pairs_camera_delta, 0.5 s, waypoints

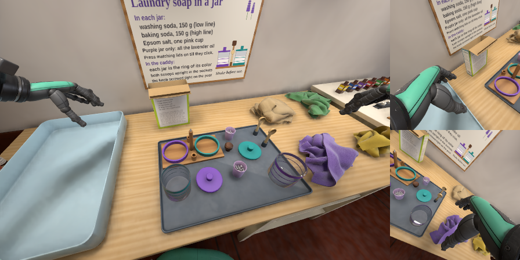R 409 -11 317, 0 72 70, -21 -68 70, 96, tips 15 -12 123, 21 106 124, 4 106 125, -13 107 122, -28 104 102. L -332 -57 433, 38 62 68, -11 77 -63, 78, tips 15 -1 126, 21 -92 128, 4 -97 125, -12 -96 122, -28 -96 106. Base. Head 3 37. Camera 498, -1 -72 -70

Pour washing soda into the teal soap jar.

R: position x=+1 y=+0 z=+0 rotation rx=-0.2 ry=+0.1 rz=-0.1 thumb thumb_x=+0 thumb_y=+0 thumb_z=+0 | L: position x=+51 y=-33 z=+119 rotation rx=+0.0 ry=+10.3 rz=-28.5 grip=+5 thumb thumb_x=+0 thumb_y=+4 thumb_z=-1 index index_x=+0 index_y=-7 index_z=-2 middle middle_x=+0 middle_y=+1 middle_z=+0 ring ring_x=+0 ring_y=+1 ring_z=+0 little little_x=+0 little_y=-1 little_z=+0 | base forward=+0 left=+0 turn_left=+0.0
